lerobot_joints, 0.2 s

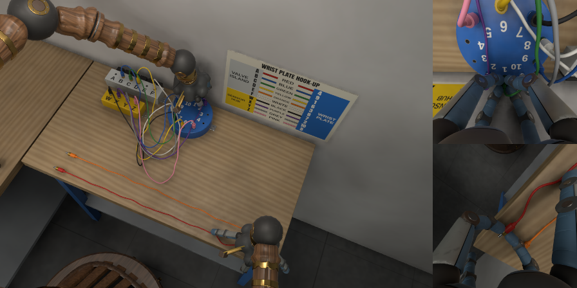R joints 87 48 -110 110 45 -89 21, 508 -377 2, 0 2 -100, 99 16 0, 7, tips 0 -13 162, 137 0 166, 0 14 161, -123 0 174. L joints 17 86 -125 70 82 -48 29, 846 105 75, 28 2 -96, -81 54 -22, 7, tips 0 12 178, 13 -2 179, -2 -15 180, -14 0 179. Torso joints 511. Base. Camera 214 -379 1243, 39 23 -89, 59 -81 5
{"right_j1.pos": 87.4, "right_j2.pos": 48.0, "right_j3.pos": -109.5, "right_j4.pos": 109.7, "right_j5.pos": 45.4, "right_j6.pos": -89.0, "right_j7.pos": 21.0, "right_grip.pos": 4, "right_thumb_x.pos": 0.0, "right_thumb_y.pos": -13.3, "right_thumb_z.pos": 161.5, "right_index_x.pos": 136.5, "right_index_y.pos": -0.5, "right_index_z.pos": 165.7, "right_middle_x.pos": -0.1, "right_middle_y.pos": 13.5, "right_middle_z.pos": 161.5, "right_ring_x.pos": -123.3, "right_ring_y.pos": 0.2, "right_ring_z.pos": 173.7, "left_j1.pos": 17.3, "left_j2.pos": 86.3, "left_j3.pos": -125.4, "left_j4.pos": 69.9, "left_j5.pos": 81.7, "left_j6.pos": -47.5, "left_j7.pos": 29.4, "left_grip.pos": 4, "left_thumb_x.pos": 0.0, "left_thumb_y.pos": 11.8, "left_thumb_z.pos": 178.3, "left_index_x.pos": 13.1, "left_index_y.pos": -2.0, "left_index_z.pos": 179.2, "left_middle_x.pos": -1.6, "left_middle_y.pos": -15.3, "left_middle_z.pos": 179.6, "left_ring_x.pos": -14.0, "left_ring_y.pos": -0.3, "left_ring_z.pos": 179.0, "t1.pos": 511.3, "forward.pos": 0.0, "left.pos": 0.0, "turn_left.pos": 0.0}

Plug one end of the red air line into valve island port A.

{"right_j1.pos": 87.3, "right_j2.pos": 48.8, "right_j3.pos": -108.8, "right_j4.pos": 111.8, "right_j5.pos": 45.6, "right_j6.pos": -90.8, "right_j7.pos": 21.9, "right_grip.pos": 0, "right_thumb_x.pos": 0.0, "right_thumb_y.pos": -4.8, "right_thumb_z.pos": 155.5, "right_index_x.pos": 129.8, "right_index_y.pos": -0.5, "right_index_z.pos": 171.0, "right_middle_x.pos": -0.1, "right_middle_y.pos": 0.5, "right_middle_z.pos": 152.2, "right_ring_x.pos": -118.2, "right_ring_y.pos": 0.2, "right_ring_z.pos": 176.2, "left_j1.pos": 17.3, "left_j2.pos": 86.4, "left_j3.pos": -125.6, "left_j4.pos": 70.1, "left_j5.pos": 81.1, "left_j6.pos": -47.4, "left_j7.pos": 30.0, "left_grip.pos": 5, "left_thumb_x.pos": 0.0, "left_thumb_y.pos": 17.9, "left_thumb_z.pos": 178.3, "left_index_x.pos": 16.6, "left_index_y.pos": 0.0, "left_index_z.pos": 177.6, "left_middle_x.pos": 0.4, "left_middle_y.pos": -16.8, "left_middle_z.pos": 177.1, "left_ring_x.pos": -17.1, "left_ring_y.pos": -0.2, "left_ring_z.pos": 177.4, "t1.pos": 511.1, "forward.pos": -0.1, "left.pos": -0.1, "turn_left.pos": 0.0}
